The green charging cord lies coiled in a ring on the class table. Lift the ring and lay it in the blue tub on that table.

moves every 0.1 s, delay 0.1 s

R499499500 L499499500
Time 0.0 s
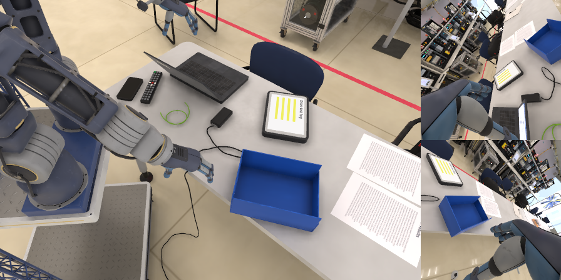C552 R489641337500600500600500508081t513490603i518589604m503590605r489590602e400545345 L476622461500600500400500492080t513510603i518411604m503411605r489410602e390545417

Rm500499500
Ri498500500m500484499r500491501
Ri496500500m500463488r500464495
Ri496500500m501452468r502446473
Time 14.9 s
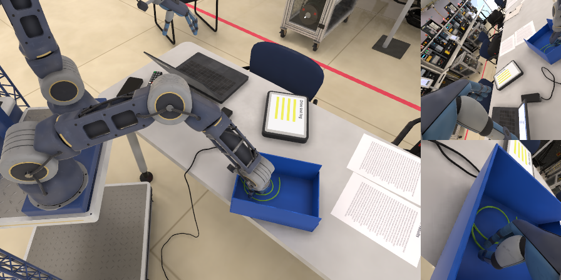C552 R539718362476594476565534568002t513528604i513551605m505536559r492534552e478610369 L476622461500600500400500492080t513510603i518411604m503411605r489410602e390544417

Rt500499500i500501500
Rt500495500i500505500
R499494500t500485500i500514500
R499488500
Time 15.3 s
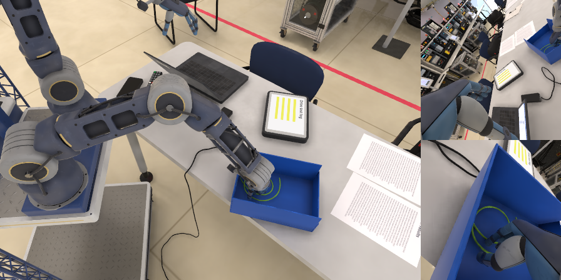C552 R539718362476594476565534568010t513524605i513556606m505537562r492534556e478610369 L476622461500600500400500492080t513510603i518411604m503411605r489410602e390544417

R499480500
R499472499e493484506
R497462499
R496454500i500501500
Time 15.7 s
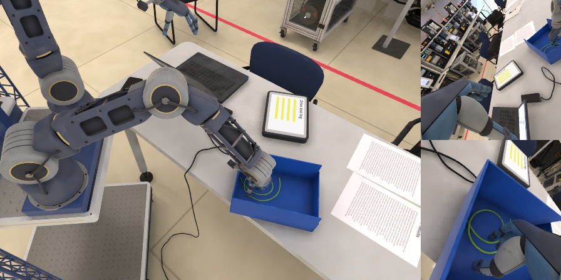C552 R539710362476594476565534568028t513511605i513567606m505537562r492534556e476605370 L476622461500600500400500492080t513510603i518411604m503411605r489410602e390544417

R494450499
R492450499
R488451499e480469505
R485453499e478470505
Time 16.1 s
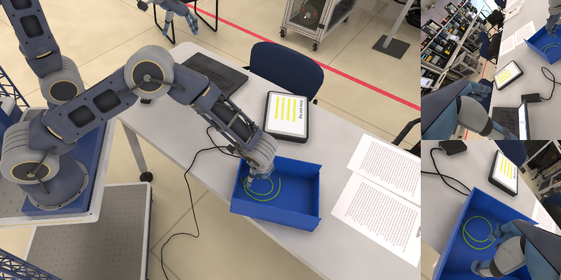C552 R537689362477594476565534568030t513510605i513568606m505537562r492534556e469590371 L476622461500600500400500492080t513510603i518411604m503411605r489410602e390544417

R482459498e478471502
R481466497e479475500
R484477498
R488487499
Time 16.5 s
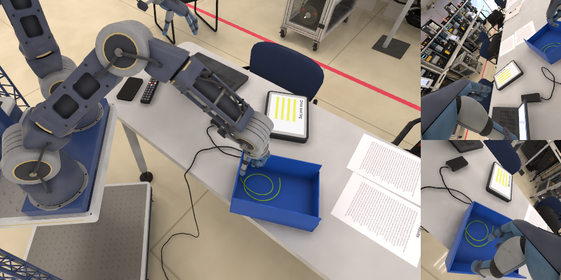C552 R530671361477594476565534568030t513510605i513568606m505537562r492534556e459577372 L476622461500600500400500492080t513510603i518411604m503411605r489410602e390544417

R493494500
hold
R500499499
hold
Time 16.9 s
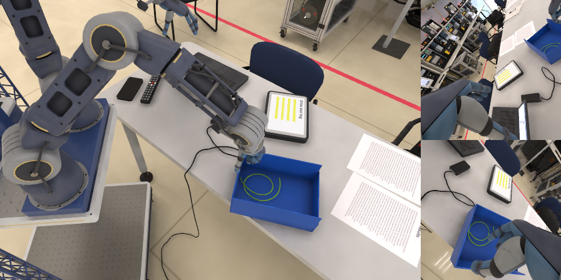C552 R527668361476594476565534568030t513510605i513568606m505537562r492534556e456574372 L476622461500600500400500492080t513510603i518411604m503411605r489410602e390545417

hold
hold
hold
hold
